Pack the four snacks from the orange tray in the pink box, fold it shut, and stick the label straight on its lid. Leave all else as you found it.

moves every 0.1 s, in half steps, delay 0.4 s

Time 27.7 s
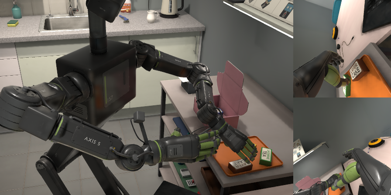C530 R539641432548523585587480456096t515488623i521606624m504606625r487607622l472604602e427605404 L600713495560578518460510591062t515492624i521415626m504415625r488414622l472413609e562665585

L499526502
L498516501
L498506501
hold
hold
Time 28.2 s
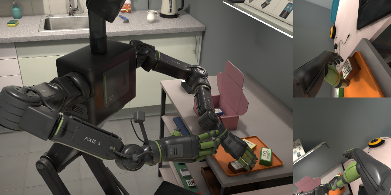C530 R539641432548523585587480456096t515488623i521606624m504606625r487607622l472604602e427605404 L601724496560578517461510592064t515493624i521414626m504414625r488413622l473411609e560670585

hold
hold
L501498502
L501498504
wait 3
Lt500495500i500504500m500505500r500505500l500504500
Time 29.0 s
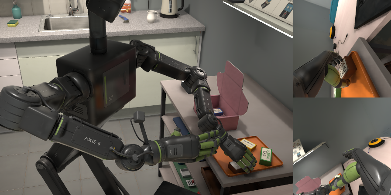C530 R539641432548523585587480456096t515488623i521606624m504606625r487607622l472604602e427605404 L601725496560578516461510592064t515493624i521414626m504414625r488413622l473411609e560670585

hold
Lt500495500i500504500m500505500r500505500l500504500
Lt500496500i500505500m500505500r500505500l500504500
Lt500496500i500505500m500505500r500505500l500504500
Lt500496500i500505500m500505500r500505500l500504500
Lt500501500i500506500m500502500r500505500l500504500
Li500506500m500499500r500505500l500504500
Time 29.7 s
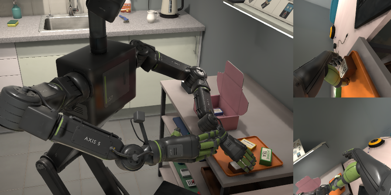C530 R539641432548523585587480456096t515488623i521606624m504606625r487607622l472604602e427605404 L602725496560578516461510592054t515488624i521419626m504419625r488418622l473416609e560670585

Lt500497500i500502500m500501500r500505500l500506500
Lt500491499i500503499m500502499
Lt500489499i500504499m500503499
Li500506499m500504499r500501500l500502500
Lr500501500
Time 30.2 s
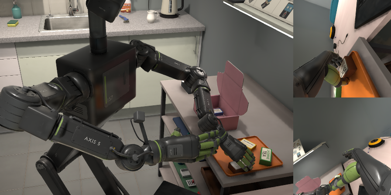C530 R539641432548523585587480456096t515488623i521606624m504606625r487607622l472604602e427605404 L602725496560578516461511592049t515488625i521425626m504423625r488427622l473423609e560670585

Lt501492499
hold
hold
hold
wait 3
L499492502
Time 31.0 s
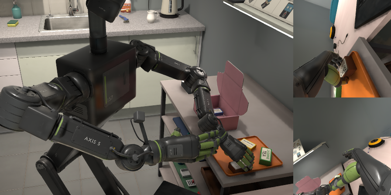C530 R539641432548523585587480456096t515488623i521606624m504606625r487607622l472604602e427605404 L602725496560578516461511592045t515484624i521425626m504424625r488430622l473428609e560670585

L499484502
L499470504
L498456509e511474509
L495448528
L493450556500502500500
L490456582
L489462603500504500500
L488466613500506500500
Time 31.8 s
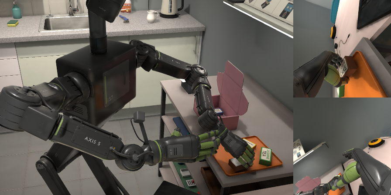C530 R539641432548523585587480456096t515488623i521606624m504606625r487607622l472604602e427605404 L601718498560578516461511592045t515485624i521426625m504424625r488430622l473428609e562665589

L486468614500506500500
L486470612500506500500
L486470614500508500500
L484472614500508500500
L484474614500510500500
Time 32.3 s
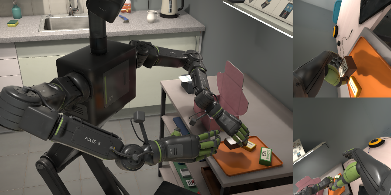C530 R539641432548523585587480456096t515488623i521606624m504606625r487607622l472604602e427605404 L599708523561578514465511593045t515485624i521426625m504424625r488430622l473428609e553654616

L489480615500510500500
L493486616500508500500
L498496613500506500500
L505504607500504500500
L507508590
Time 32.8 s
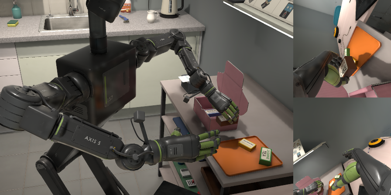C530 R539641432548523585587480456096t515488623i521606624m504606625r487607622l472604602e427605404 L595701553562578509473511596045t515485624i521426625m504424625r488430622l473428609e530634639

L503506563
L502502535
L500500515
hold
hold
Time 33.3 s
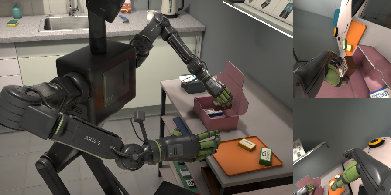C530 R539641432548523585587480456096t515488623i521606624m504606625r487607622l472604602e428605404 L595702581562579506477511597045t515485624i521426625m504424625r488430622l473428609e515624645

hold
hold
hold
L499498496
L498498494500502500500
hold
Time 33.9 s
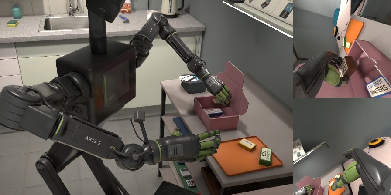C530 R539641432548523585587480456096t515488623i521606624m504606625r487607622l472604602e428605404 L595702584561579506477511597045t515485624i521426625m504424625r488430622l473428609e514623645

hold
L498496501
L498498501
L501510502
L503526503499498498500
L506544507499496498500
L508556508500496500500
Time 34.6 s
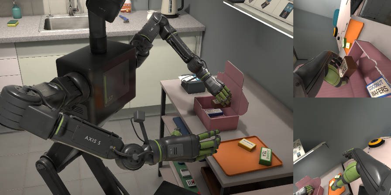C530 R539641432548523585587480456096t515488623i521606624m504606625r487607622l472604602e428605404 L595702583561579506478511597045t515485624i521426625m504424625r488430622l473428609e515623645

L506560507
L503558503
L500550500
L498538499
L498526499
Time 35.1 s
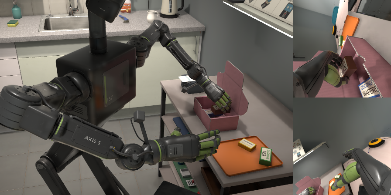C530 R539641432548523585587480456096t515488623i521606624m504606625r487607622l472604602e428605404 L597715585562578507475511596045t515485624i521426625m504424625r488430622l473428609e516636646

L498514499
L498506499
hold
hold
L498496501
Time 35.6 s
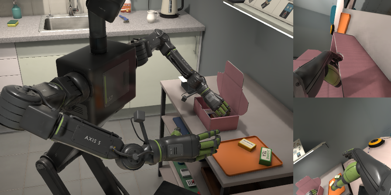C530 R539641432548523585587480456096t515488623i521606624m504606625r487607622l472604602e428605404 L598725585562578507476511596045t515485624i521426625m504424625r488430622l473428609e516645645

hold
hold
hold
hold
L498498501
hold
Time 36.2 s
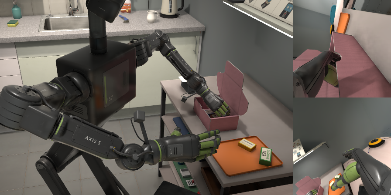C530 R539641432548523585587480456096t515488623i521606624m504606625r487607622l472604602e428605404 L598725585562578507475511596045t515485624i521426625m504424625r488430622l473428609e516645645

L499496502
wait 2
L498498499
Lt500496500i499503500m500502500
Lt501500500i500501500m500501500
Lt500502500i500498500m500498500r500498500l500498500
Lt500504500i500496500m500495500r500495500l500495500
Lt499506500i500490500m500492500r500487500l500487500
Lt499504500i500492500m500494500r500488500
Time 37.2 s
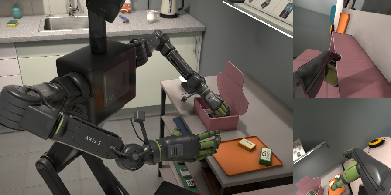C530 R539641432548523585587480456096t515488623i521606624m504606625r487607622l472604602e428605404 L598725585562578507475511596046t516486624i521425626m504424625r488430622l473428609e516645645

Li500496500m500497500l500492500
Lt499500500
Lt500499500
hold
L498492501
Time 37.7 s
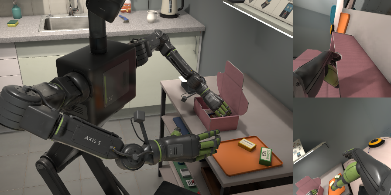C530 R539641432548523585587480456096t515488623i521606624m504606625r487607622l472604602e428605404 L598725585562578507475511596060t515491624i521416626m504416625r488416622l472413610e516645645

L498482499
L497466497
L497450497
L494438493
L494430485502498501500
L496434470502496501500e505456496
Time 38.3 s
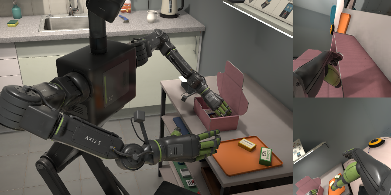C530 R539641432548523585587480456096t515488623i521606624m504606625r487607622l472604602e428605404 L597722585562579507475511596059t515490624i521416626m504416625r488416622l472413610e516642646

L499452444502492499500e519488493
L502468418500490500500e541514484
L507484398501486502500
L517496391503480503500
L531502396505474503500
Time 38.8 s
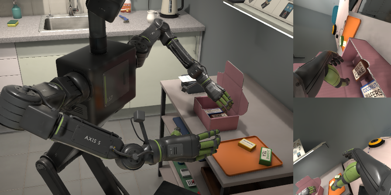C530 R539641432548523585587480456096t515488623i521606624m504606625r487607622l472604602e428605404 L596707581561579509473509596059t515490624i521416626m504416625r488416622l472413610e518631645

L547508400505466503500
L561514406505458503500
L568516410504454501500
L571516413504454501500e586536362
L571516412504454501500e570530351
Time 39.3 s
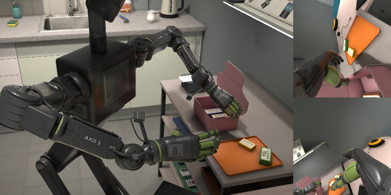C530 R539641432548523585587480456096t515488623i521606624m504606625r487607622l472604602e428605404 L602705554556580522455507589059t515490624i521416626m504416625r488416622l472413610e543641629

L568516408504454501500e553530342
L562516410502458501500e534528341
L555516414502462501500
L546514427502468501500
L533510447502478499500
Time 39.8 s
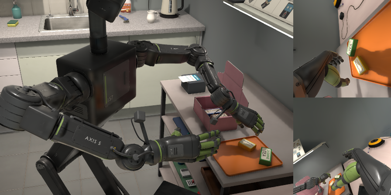C530 R539641432548523585587480456096t515488623i521606624m504606625r487607622l472604602e427605404 L621710530539580546422502563059t515490624i521416626m504416625r488416622l472413610e565651591

L521504471502486499500
L510500491
hold
hold
hold
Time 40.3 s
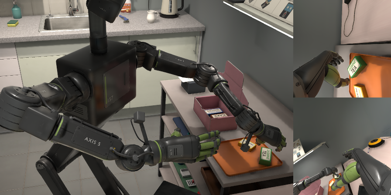C530 R539641432548523585587480456096t515488623i521606624m504606625r487607622l472604602e427605404 L633714510522579558407499536059t515490624i521416626m504416625r488416622l472413610e566656558

hold
hold
L499500504
hold
hold
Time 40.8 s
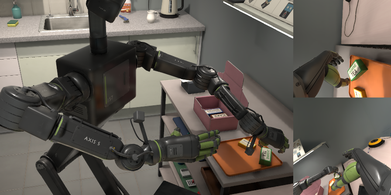C530 R539641432548523585587480456096t515488623i521606624m504606625r487607622l472604602e427605404 L634714509522579558407500536059t515490624i521416626m504416625r488416622l472413610e566656557

hold
L498508509
L497522513
L497534518500502500500
L497538518
L496540514
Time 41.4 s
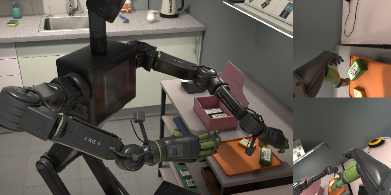C530 R539641432548523585587480456096t515488623i521606624m504606625r487607622l472604602e427605404 L634715510522579558407500536059t515490624i521416626m504416625r488416622l472413610e566656558

L498534507
L499524502
L498516501
hold
hold
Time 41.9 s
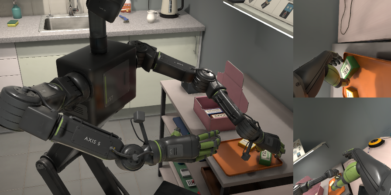C530 R539641432548523585587480456096t515488623i521606624m504606625r487607622l472604602e427605404 L633725513522579558407499537059t515490624i521416626m504416625r488416622l472413610e564661559

hold
Lt500495500i500504500m500505500r500505500l500503499
hold
Lt500495500m500505500r500505500l500503500
Lt500496500i501504500m500505500r500505500l500505500
Lt500496500i501504500m500505500r500505500l500506500
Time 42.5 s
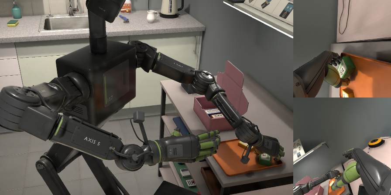C530 R539641432548523585587480456096t515488623i521606624m504606625r487607622l472604602e427605404 L633727513523578558407500537055t515488624i520417626m504419625r488419622l473416609e564662558

Lt500496500i501505500m500505500r500505500
Lt500496500i501505500m500505500r500505500l500505500
Lt500501500i501505500m501500500r500505500l500505500
L497502503i501505500m500499500r500506500l500505500
Li500506500r500501500l500505500
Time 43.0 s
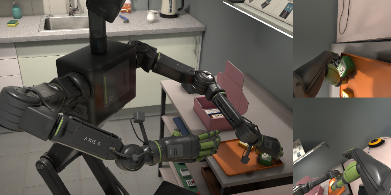C530 R539641432548523585587480456096t515488623i521606624m504606625r487607622l472604602e427605404 L633727513523578558407500537045t515483625i520420626m504425625r488426622l472422609e564662558

Li500506500l500505500
Li500506500l500505500
Li501507500l500505500
Li501507500l500505500
Lt500494500i501503499m500501500r500501499l500497500
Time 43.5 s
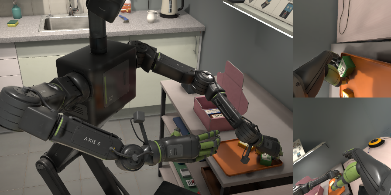C530 R539641432548523585587480456096t515488623i521606624m504606625r487607622l472604602e427605404 L633727513523578558407500537044t515485625i520426626m504425625r487429622l472430609e564662558

Lt500489498i500504498m500503499r500502499
Lt500488498i500505498
Li500507499m500503500r500501500l501500500
Ll500501500
hold
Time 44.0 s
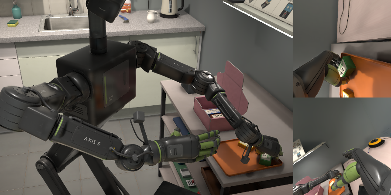C530 R539641432548523585587480456096t515488623i521606624m504606625r487607622l472604602e427605404 L633727513523578558407500537041t515483625i521428626m504426625r487430621l472432609e564662558

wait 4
L497500503
L497492503
L497478505498502501500e508484512
L493458510498504501500t501492499m500502499e513474530
L483446519500508500500t501493500e514472548
L462446536500520500500i500506499e513470584
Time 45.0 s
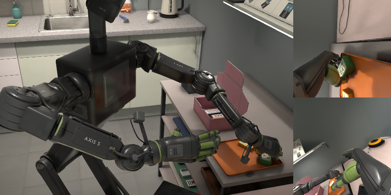C530 R539641432548523585587480456096t515488623i521606624m504606625r487607622l472604602e427605404 L633727513523578558407500537040t515482624i521428626m504427626r487430621l472432609e564662558

L445448555500530500500t500491499i500506499
L427454574500536500500t500490499i500507499
L421458582500542500500t500490498
L421466589501542502500
L424470592501542502500r500501500
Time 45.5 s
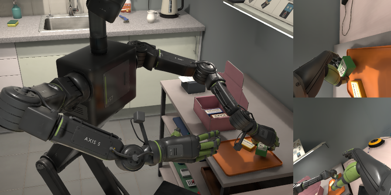C530 R539641432548523585587480456096t515488623i521606624m504606625r487607622l472604602e427605404 L626715520531579553414500550040t516483625i521428626m504427625r487430621l472432609e567655578

L427476595500540500500
L428478599500540500500
L431480601501540502500
L435480601500540500500
L446486604500534500500
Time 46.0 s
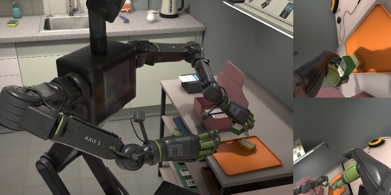C530 R539641432548523585587480456096t515488623i521606624m504606625r487607622l472604602e427605404 L605706543549579537439501579040t516483624i521428626m504427625r487430622l472432609e553646618

L462492608500528500500e373450567
L482500613500520500500
L499504615500512500500
L507508614500508500500
L511506605500508500500
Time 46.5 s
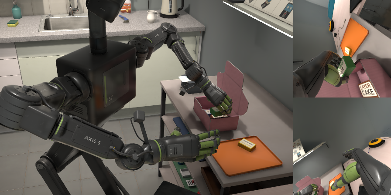C530 R539641432548523585587480456096t515488623i521606624m504606625r487607622l472604602e428605404 L590702570558579519469500595040t516483624i521428626m504427625r487430622l472432609e520632644

L509504576
L505502548500504500500
L501500525
hold
hold
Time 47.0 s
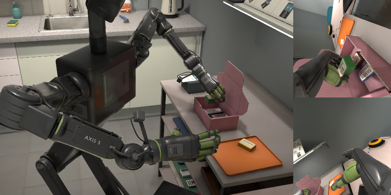C530 R539641433548523585587480456096t515488623i521606624m504606625r487607622l472604602e428605404 L591704599560579513478500597040t516483624i521428626m504427625r487430622l472432609e511615645

hold
hold
hold
L499498496
hold
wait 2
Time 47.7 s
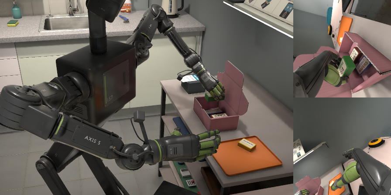C530 R539641432548523585587480456096t515488623i521606624m504606625r487607622l472604602e428605404 L591705601560579513478500598040t516483624i521428626m504427625r487430622l472432609e511613644

L499508498
L504522499499498498500
L506536500
L506544500500498500500
L504546499
L501544498t499490499i499507498m501502499r501502500
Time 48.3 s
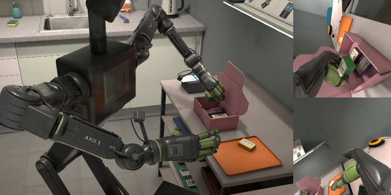C530 R539641432548523585587480456096t515488623i521606624m504606625r487607622l472604602e428605404 L591706601560579513478500598040t516483624i521428626m504427625r487430622l472432609e512616645

L498534499
L498526499
L498516501
L498510499
hold
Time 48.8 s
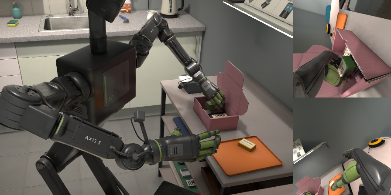C530 R539641433548523585587480456096t515488623i521606624m504606625r487607622l472604602e428605404 L593718601560579514477501597040t515483624i521428626m504427625r488431622l472432609e513629646

hold
hold
hold
hold
L498496501
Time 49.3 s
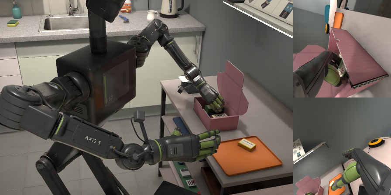C530 R539641432548523585587480456096t515488623i521606624m504606625r487607622l472604602e428605404 L593722601560579514477501597040t515483625i520429625m505427625r488431622l472432609e514632647

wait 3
Lt500495500i500503500m500501500
Lt500501500i500501500m500501500r500501500
Lt500502500i500498500m500498500r500498500l500498500
Lt500504500i500496500m500495500r500495500l500495500
Lt500505500i500490500m500492500r500487500l500487500
